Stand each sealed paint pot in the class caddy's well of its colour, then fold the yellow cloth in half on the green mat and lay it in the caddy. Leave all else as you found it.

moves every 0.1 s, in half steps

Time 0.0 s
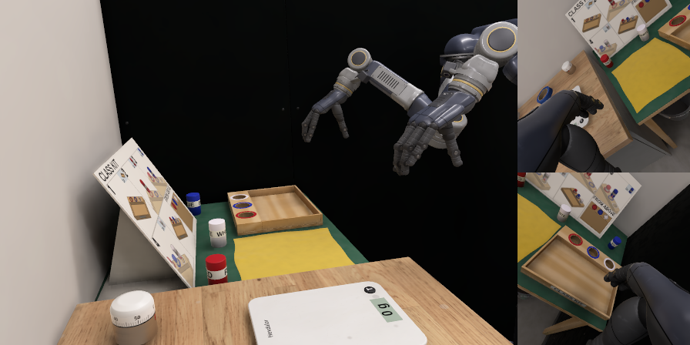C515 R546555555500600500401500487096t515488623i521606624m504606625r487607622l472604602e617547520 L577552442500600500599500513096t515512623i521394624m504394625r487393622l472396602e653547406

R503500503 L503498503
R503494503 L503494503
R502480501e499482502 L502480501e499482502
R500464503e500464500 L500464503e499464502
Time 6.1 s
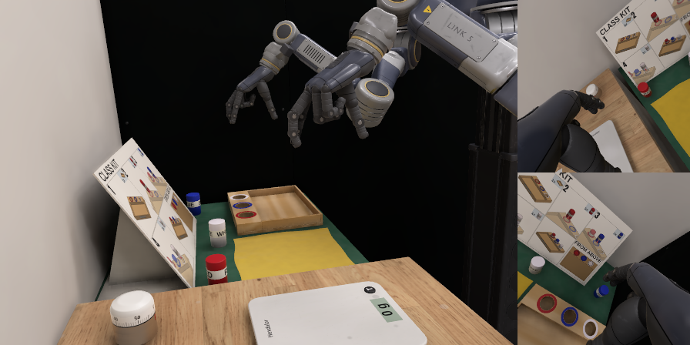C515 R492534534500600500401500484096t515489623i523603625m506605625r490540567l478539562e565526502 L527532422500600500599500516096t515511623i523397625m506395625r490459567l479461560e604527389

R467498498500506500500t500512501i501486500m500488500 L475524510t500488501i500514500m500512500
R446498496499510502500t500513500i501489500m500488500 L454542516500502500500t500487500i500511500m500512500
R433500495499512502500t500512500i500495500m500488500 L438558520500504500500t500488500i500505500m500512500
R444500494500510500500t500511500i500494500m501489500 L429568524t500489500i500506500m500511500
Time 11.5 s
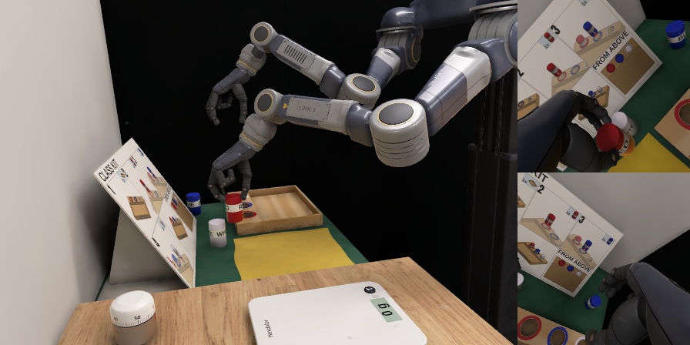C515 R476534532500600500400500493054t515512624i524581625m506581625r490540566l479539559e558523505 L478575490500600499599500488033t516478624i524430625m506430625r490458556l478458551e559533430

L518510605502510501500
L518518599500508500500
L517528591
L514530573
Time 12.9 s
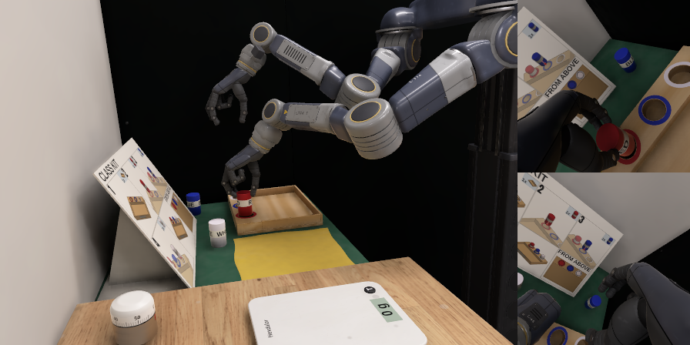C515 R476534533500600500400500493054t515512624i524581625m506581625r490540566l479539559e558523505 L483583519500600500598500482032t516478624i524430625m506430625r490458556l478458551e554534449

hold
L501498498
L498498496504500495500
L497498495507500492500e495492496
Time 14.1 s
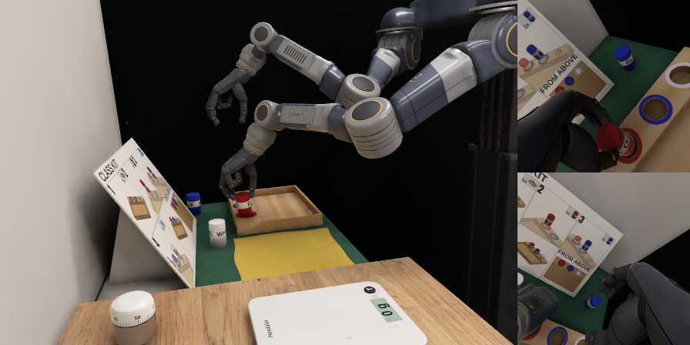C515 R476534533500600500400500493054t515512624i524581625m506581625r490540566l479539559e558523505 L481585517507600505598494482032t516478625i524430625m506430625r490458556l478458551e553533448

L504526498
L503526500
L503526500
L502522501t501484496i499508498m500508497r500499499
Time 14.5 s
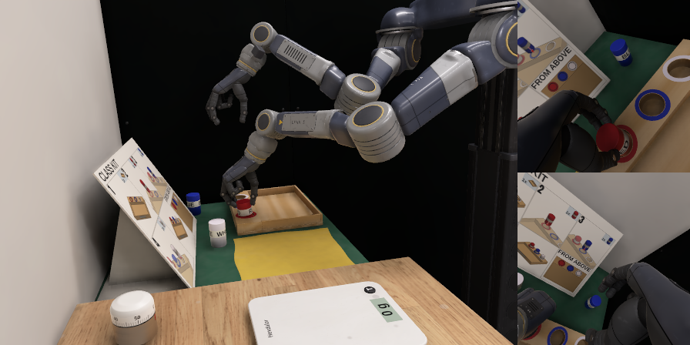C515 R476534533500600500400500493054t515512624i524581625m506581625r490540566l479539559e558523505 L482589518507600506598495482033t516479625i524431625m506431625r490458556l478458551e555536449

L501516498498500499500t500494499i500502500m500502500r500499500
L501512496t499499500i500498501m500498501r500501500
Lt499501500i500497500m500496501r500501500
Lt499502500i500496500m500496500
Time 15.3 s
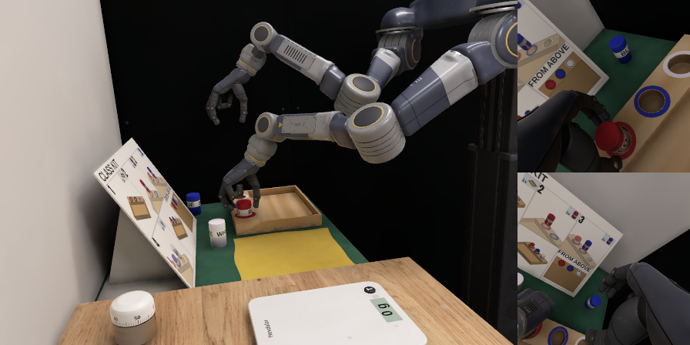C515 R476534533500600500400500493054t515512624i524581625m506581625r490540566l479539559e558523505 L482591517507600505598494482054t515488624i524419625m506420625r490460560l478459554e555536449

Ll500500503
L502492501t500499500r500500502l500499503
L502478501r500500502l500500502
L504458495t500502500i500497500m500497500
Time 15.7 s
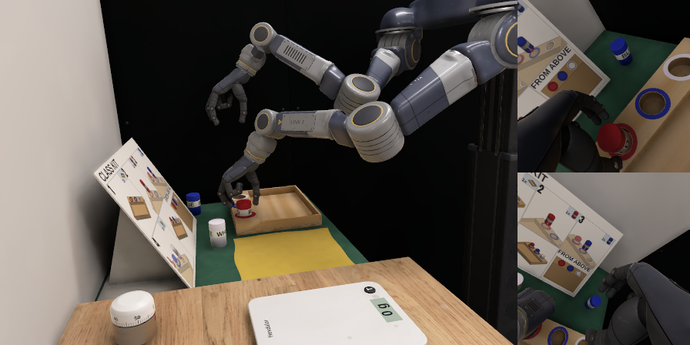C515 R476534533500600500400500493054t515512624i524581625m506581625r490540566l479539559e558523505 L482588517507600505598494482054t515488625i523418625m506419625r490460563l478460558e554536449

L509438487r500500502e490478478
R499506502 L521440466499498502500r500500502l500500501
R492518506500502500500 L538460438497494503500r500500502
R481536513e494508510 L548480420497492503500l501500501
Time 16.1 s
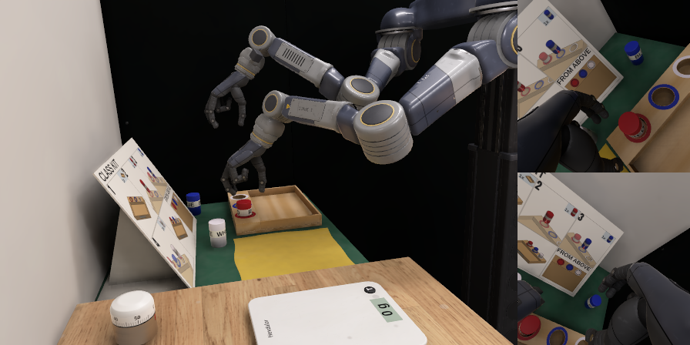C515 R474537534500600500400500494054t515512624i524581625m506581625r490540566l479539559e558524505 L487577507505600504599496485059t515490625i524416625m506416625r490460565l478460559e556534439

R466556521500502500500e487514518 L549484415496492505500l501501501
R455572528500504500500e484524528 L549486415495492503500
R451580532e483528533 L550488417496494502500
R450582534499504502500e481524534 L549486421496494502500
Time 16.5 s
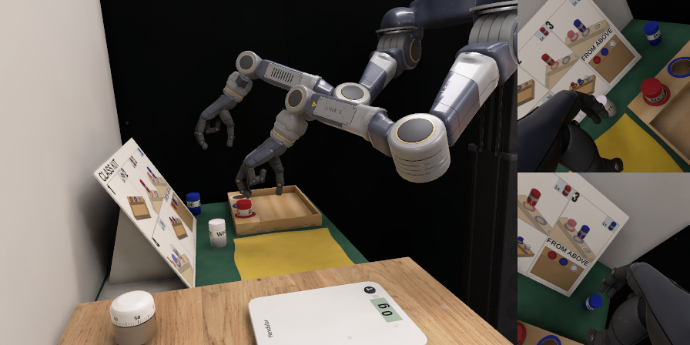C515 R464554539501600500400501496054t515512624i524581625m506581625r490540566l479539559e555529511 L498574489502600502600498490059t515490625i524416625m506416625r490460566l479461559e566539424

R450582531500504503500e479522537 L545486426496494502500
R449582532500504503500e476518540 L536490439496494502500
R447580534499506502500 L526494457
R445574537 L515496476498498499500
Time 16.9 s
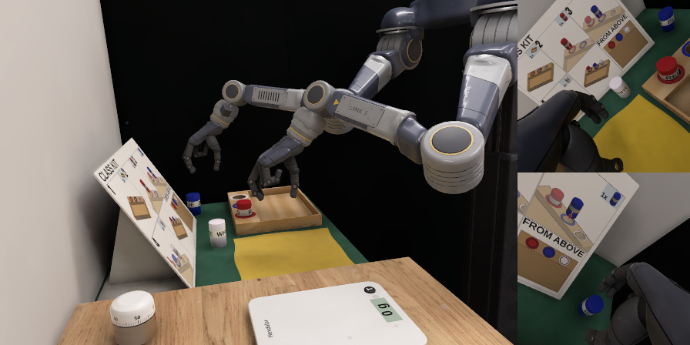C515 R452572546501600499400501499054t515512624i524581625m506581625r490540566l479539559e549532519 L505572476500600500600500494059t515490625i524416625m506416625r490460566l479461559e576542414

R442564537502502501500 L507498492
R449550532
R464530524
R480514514
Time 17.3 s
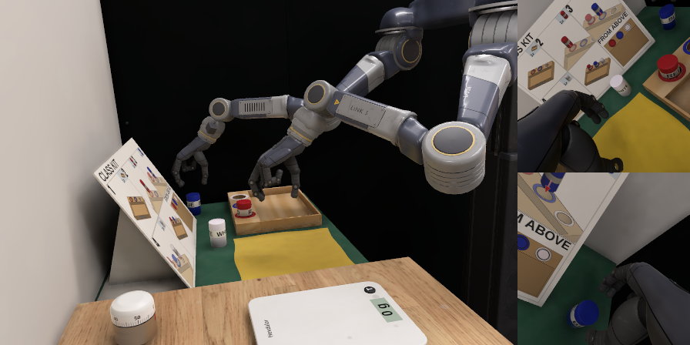C515 R441582552501600500400501500054t515512624i524581625m506581625r490540566l479539559e542532530 L505572476501600500600499494059t515490625i524416625m506416625r490460566l479461559e577543414

hold
R502498501
hold
hold
hold
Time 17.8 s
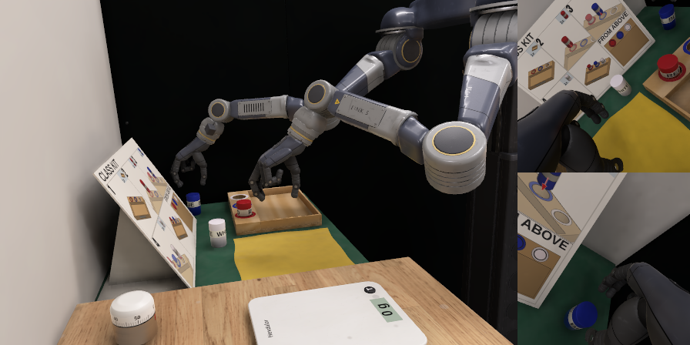C515 R441582553500600500400500500054t515512624i524581625m506581625r490540566l479539559e541531532 L505572476501600500600499494059t515490625i524416625m506416625r490460566l479461559e577543414

R503498500
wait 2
R503510497
R501524496t500505500i500496500m500496500
R501534498i500495500m500495500
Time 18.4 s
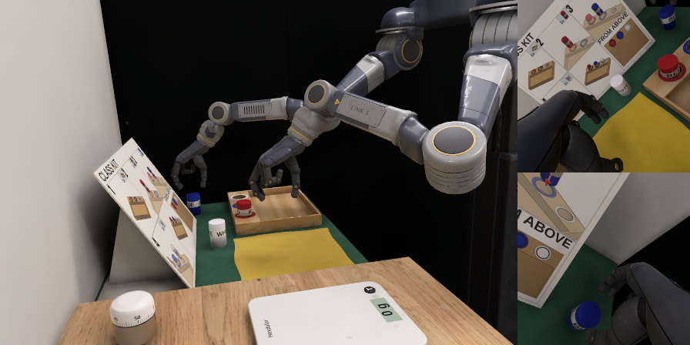C515 R441585552500600500400500500053t515513624i524581625m506580625r490540566l479539559e541532532 L505572476501600500600499494059t515490625i524416625m506416625r490460566l479461559e577543414

R503538500t500505500i500495500m500495500
R503534500t500504500i500495500m500495500
R503528500t500504500i500495500m500495500
R503514500t500504500i500495500m500495500
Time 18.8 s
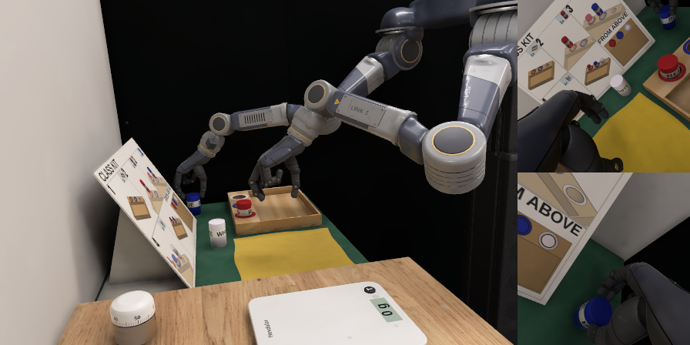C515 R441593552500600500400500500040t515519624i524574625m506573625r490540566l479539559e542535534 L505572476501600500600499494059t515490625i524416625m506416625r490460566l479461559e577543414

Rt500504500i500495500m500495500
Rt500499500i500495500m500499500
Rt500502500i500499500m500499500
Rt500511498i499497499m500496498r500501499l500500499
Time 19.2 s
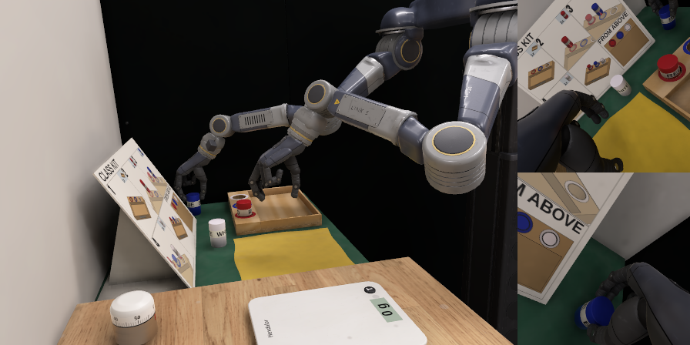C515 R441593552500600500400500500037t515518625i524570626m506571626r490540566l479539559e542535535 L505572476501600500600499494059t515490625i524416625m506416625r490460566l479461559e577543414

R503496503t501519496i499494498m500492497r500500497l500500497
R503482503t501517496l501500497
R504464501i499492499m500491498r500500497e498486487
R512442495t501516497r500500497l501501498e504484474
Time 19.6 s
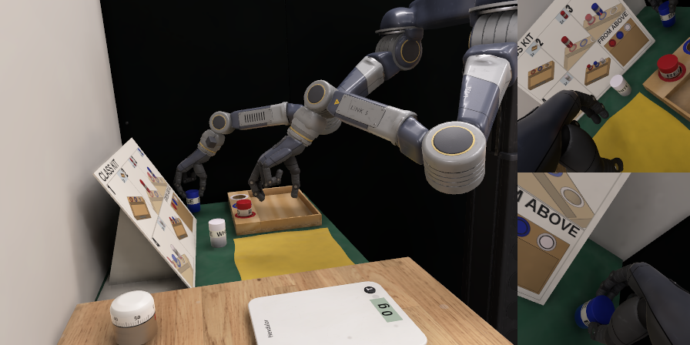C515 R441590552500600500400500500034t515521624i524570625m507571625r490540563l479539557e542534533 L505572476501600500600499494059t515490625i524416625m506416625r490460566l479461559e577543414

R529432491t501517496i499491498m499490497l501500498e513492464
R561456481500498500500t502519495i499490497m499489496r500500497l500500498e539514449
R589488471500496500500t502522495i499489497m499488496l500500498e564536441
R600502467m500489496r500501497l500500498
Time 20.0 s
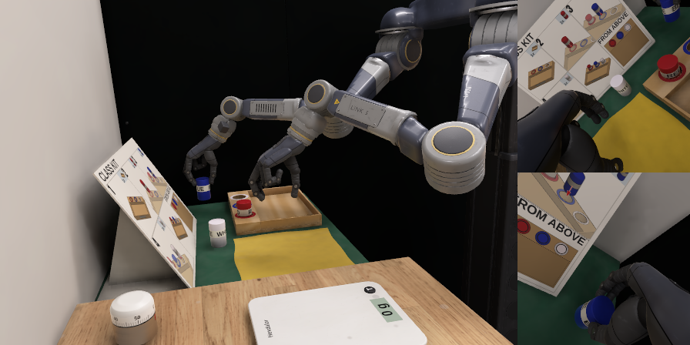C515 R453581548499600500400499498033t515521624i524569625m506570625r490540559l479540554e551537522 L505572476501600500600499494059t515490625i524416625m506416625r490460566l479461559e577543414

R601506468500498500500l500501498
R597506470498498499500t502522494
R589506473500496497500e572532475
R567504481r500501499l500501499
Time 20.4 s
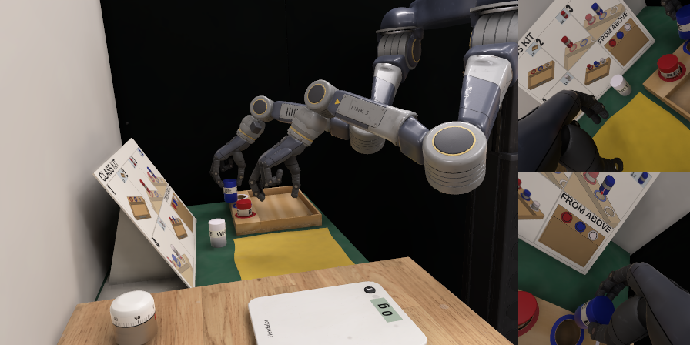C515 R474582541499600500400499497033t515521624i524569625m506570625r490541557l478540552e569547514 L505572476501600500600499494059t515490625i524416625m506416625r490460566l479461559e577543414

R544504488
R522502495
Rr500502499
R502500501
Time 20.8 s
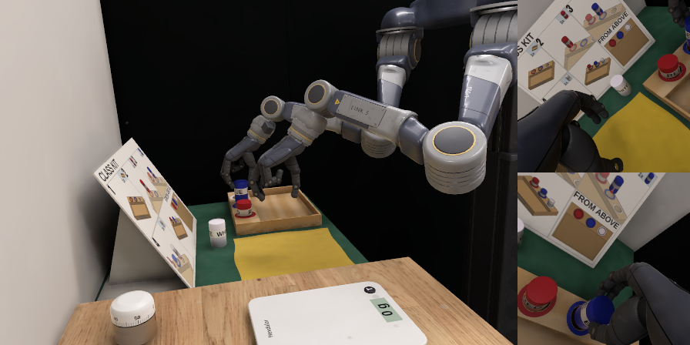C515 R479582540500600500400500496033t515521624i524569625m506570625r490542556l478541551e574549513 L505572476501600500600499494059t515490625i524416625m506416625r490460566l479461559e577543414

hold
R503500500
R503508500
R502520501
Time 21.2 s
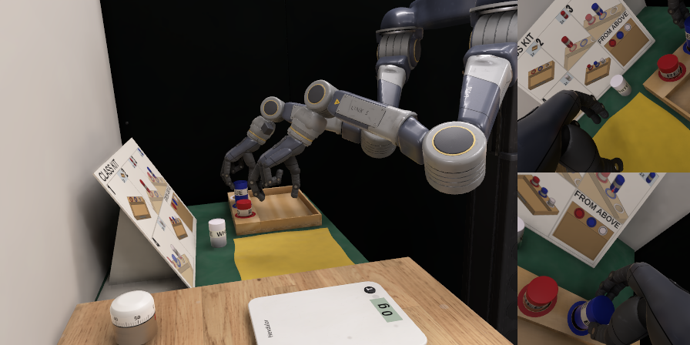C515 R479583539500600500400500496033t515521624i524569625m506570625r490543556l478541551e574549513 L505572476501600500600499494059t515490625i524416625m506416625r490460566l479461559e577543414

R502526501
R502528501
R502526501
R502522501t501517496i498492498m500492497
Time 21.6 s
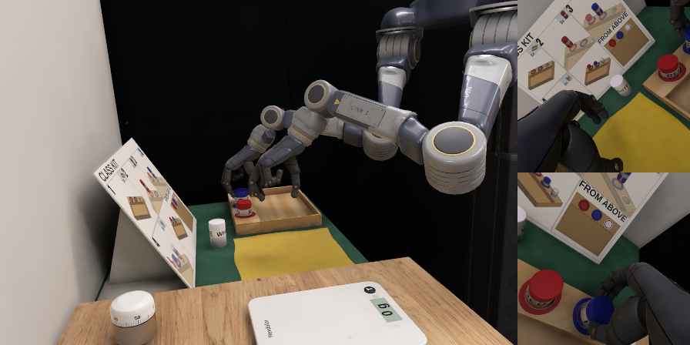C515 R479590540500600500400500496033t515521624i524569625m506570625r490543556l478541551e576551515 L505572476501600500600499494059t515490625i524416625m506416625r490460566l479461559e577543414

Rt500506499i499497499m500497499
Rt500499500i500501500m500501500
Rt500498500i501502500m500502500
Rt500497500i500503500m500503500
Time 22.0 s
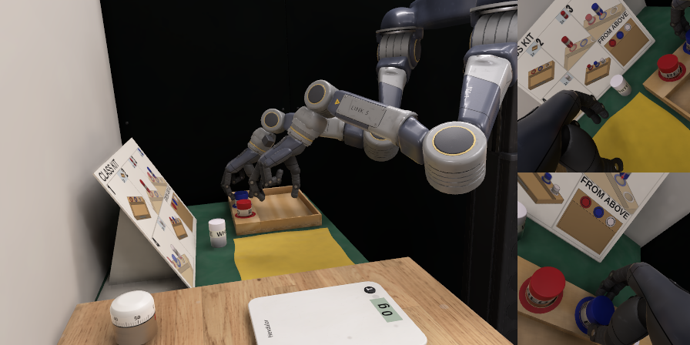C515 R479591540500600500400500496038t515519624i525571625m506572625r490543556l478541551e576552516 L505572476501600500600499494059t515490625i524416625m506416625r490460566l479461559e577543414

Rt500496500i500504500m500504500
Rt500492500i500509500m500509500r500498504l500499501
Rt500495500i500508500r500499504l501498505
Rr500498507l500499504
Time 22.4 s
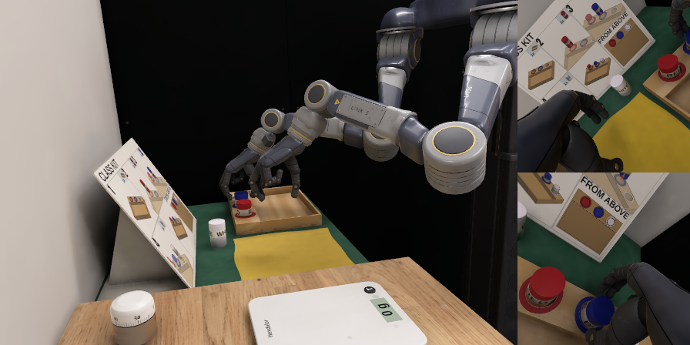C515 R479591539500600500400500496053t515512624i524580625m506581625r490542560l478540554e576552516 L505572476501600500600499494059t515490625i524416625m506416625r490460566l479461559e577543414

Ri499502500m500501500l500499503
R502496501r500500503l500500502 L501498498
R502484501r500500502 L505498485500498500500
R503468500r500500502l501500502 L509498465500496500500e521500481
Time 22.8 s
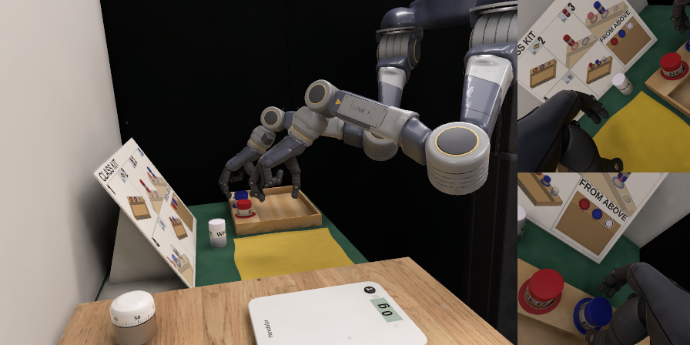C515 R479589540500600500400500496054t515512624i524581625m506581625r490541564l478540557e576552515 L505572474501600500600499495059t515490625i524416625m506416625r490460566l479461559e578543413

R500448487500498500500e486476483 L512500437500492500500e540502469
R495440469500496500500r500500502l500500502e484470476 L515498415499488502500e554504462
R485458437500492500500l500500502e488472477 L517498407500488500500e560506464
R478484412500488500500e494478479 L517500409500490500500e557504470
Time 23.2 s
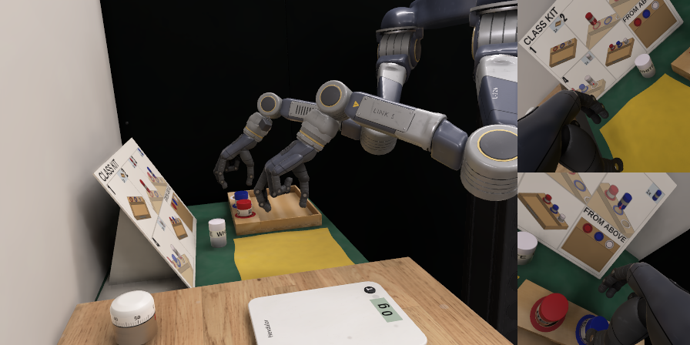C515 R477579529500600500400500491054t515512624i523581625m506581625r490541566l478539559e574546511 L509572455500600500600500504059t515490625i524416625m506416625r490460566l479461559e589544406

R476496403500486500500e496480483 L512500431500492500500e542502478
R474498404499486502500e492478485 L508498457500494500500
R474500404499486502500 L503498481
R476502405500486500500 L503498497
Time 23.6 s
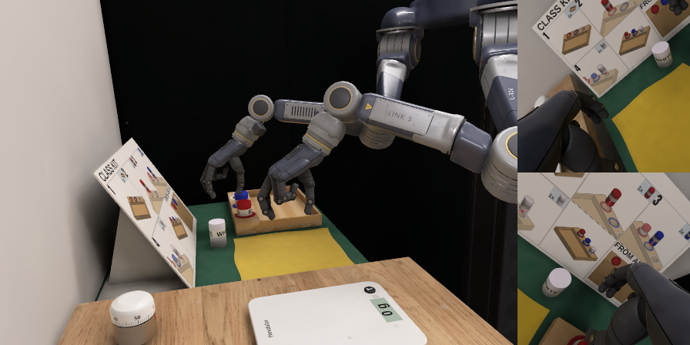C515 R471579507500600500402500481054t515512624i523581625m506581625r490541566l479539560e572542507 L510572446500600500600500507059t515490625i524416625m506416625r490460566l479461559e596544403

R478508412500490500500
R478512421
R485512440
R493508462
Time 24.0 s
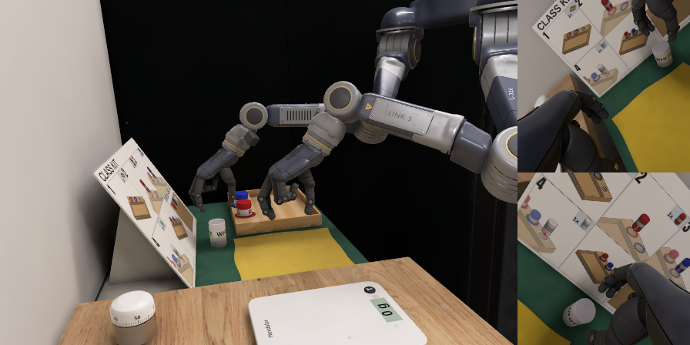C515 R467582491500600501403500477054t515512624i523581625m506581625r490541566l479539560e569538506 L510572446500600500600500507059t515490625i524416625m506416625r490460566l479461559e597544403

R497504485
L502498504
hold
hold
hold
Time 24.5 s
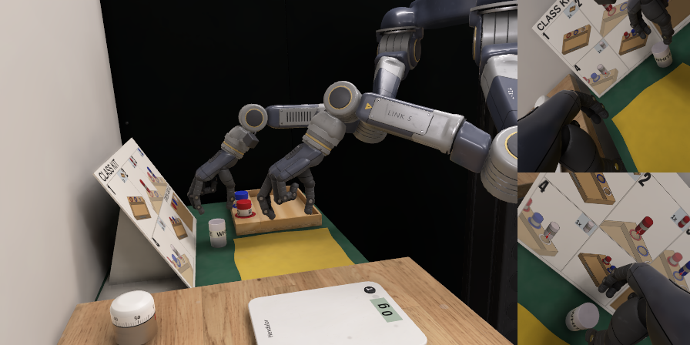C515 R466582489500600500403500478054t515512624i523581625m506581625r490541566l479539560e568537506 L510572446500600500600500507059t515490625i524416625m506416625r490460566l479461559e596544403

hold
R500510503
R499524504t500504500i500496500m500496500
R500534506t500505500i500495500m500495500e498506506
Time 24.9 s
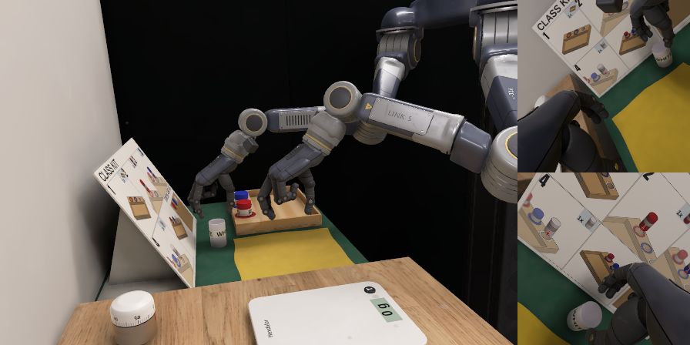C515 R466586490500600500403500478050t515514624i523579625m506579625r490541566l479539560e568538507 L510572446500600500600500507059t515490625i524416625m506416625r490460566l479461559e596544403

R500538503t500505500i500495500m500495500e498506506
R502536501t500504500i500495500m500495500e498508509
R503528503t500504500i500495500m500495500
R503514503t500504500i500495500m500495500
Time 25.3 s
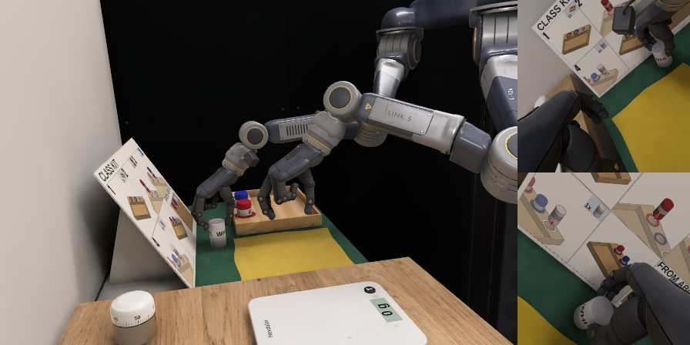C515 R466593490500600500403500478039t515519624i523572625m506573625r490541566l479539560e568540508 L510572446500600500600500507059t515490625i524416625m506416625r490460566l479461559e596544403

Rt500504500i500495500m500495500
Rt500499500i500495500m500495500
Rt500504499i500498499m500498499r500500499
Rt501514497i499496499m500496498r500500497l500500498
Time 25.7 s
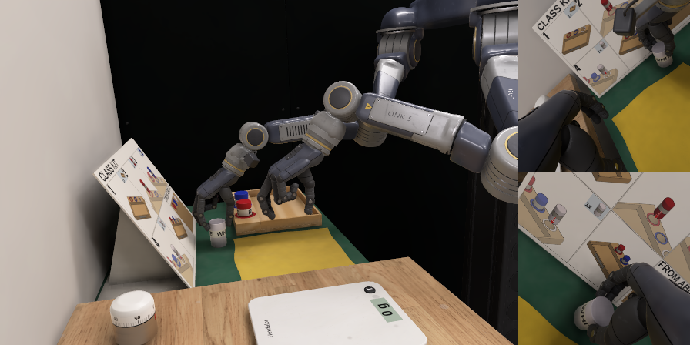C515 R466593490500600500403500478036t515519624i524570625m506570625r490541566l479539560e568540509 L510572446500600500600500507059t515490625i524416625m506416625r490460566l479461559e596544403

R503496503t502523495i499493498m500493497l501500497
R503484503t502522495i499491498m500491497r500500497
R502464501t501521495i499489498m500489497r500500497l501501497
R502438501
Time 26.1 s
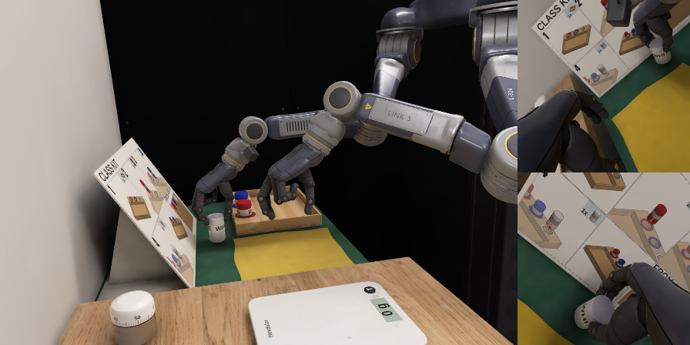C515 R466588490500600500403500478033t515522624i524570625m507570625r491541562l479540556e568539508 L510572446500600500600500507059t515490625i524416625m506416625r490460566l479461559e596544403

R502418507r500500497l500500498
R506418526497502500500t502521495m499489496l500500498e496474483
R510434550498506499500r499500497l500500498
R513462577500510500500
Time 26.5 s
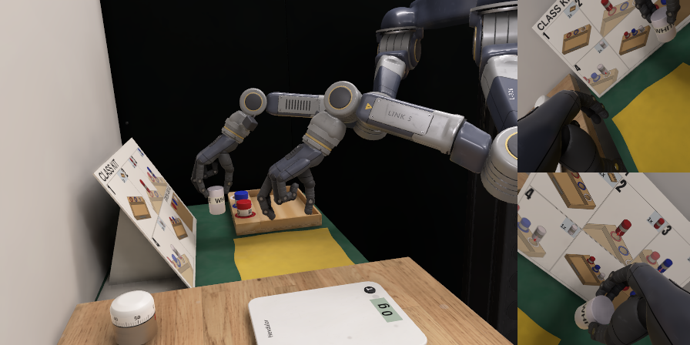C515 R467572497500600499402500481033t515521624i524570626m506570625r490540559l479540553e568535505 L510572446500600500600500507059t515490625i524416625m506416625r490460566l479461559e596544403

R516488595500510500500r500501498l500501498
R516500604500510500500e500516513
R517500607500512500500e495512512
R518500605500512500500r499501499l500501499e490512515
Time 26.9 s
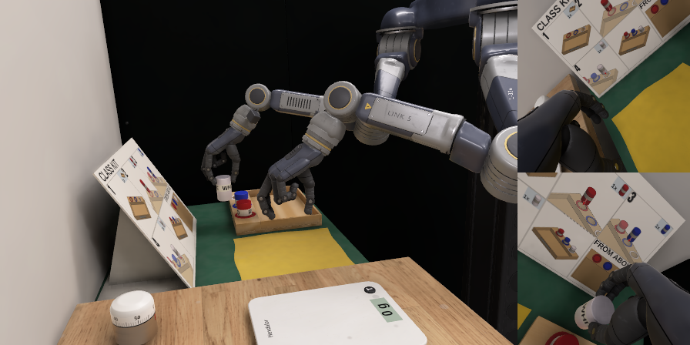C515 R470572520499600499401499489033t515521624i524570626m506570625r490541557l479541552e569539507 L510572446500600500600500507059t515490625i524416625m506416625r490460566l479461559e596544403

R516500604501512498500
R516500604501512498500
R518498605500512500500i499489497r500501499
R518500605500512500500e475504523
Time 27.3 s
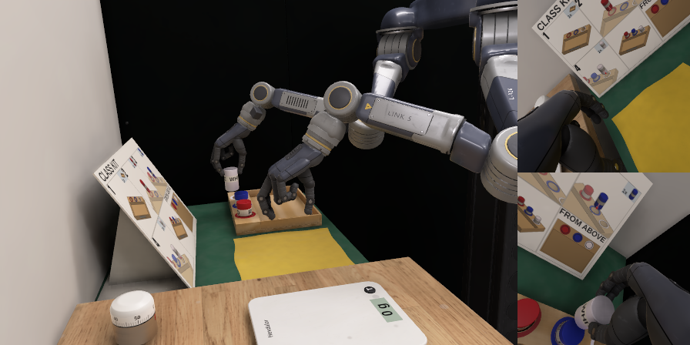C515 R473572543500600499400500499033t515521624i524569625m506570625r490542556l478542551e566542512 L510572446500600500600500507059t515490625i524416625m506416625r490460566l479461559e596544403

R516504601500512500500
R513524583500508500500
R511544564501506498500
R507546541
